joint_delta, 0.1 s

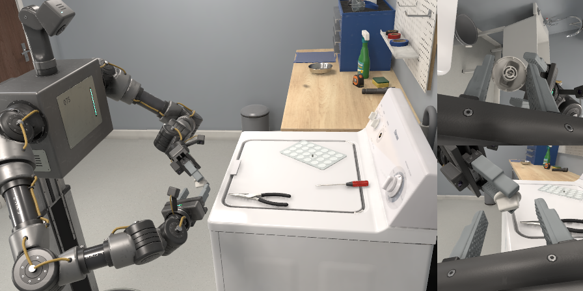R joints 34 42 -39 96 -42 35 -152, 516 -122 133, 8 100 2, 96 -8 28, 60. L joints 48 21 -73 121 -8 -58 -61, 519 -67 135, 68 -64 -35, -15 -59 79, 40. Torso joints 800. Camera 855 -1113 775, -23 87 -43, 97 21 -9

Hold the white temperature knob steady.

R499499500502501497501500 L492498498501521502483494
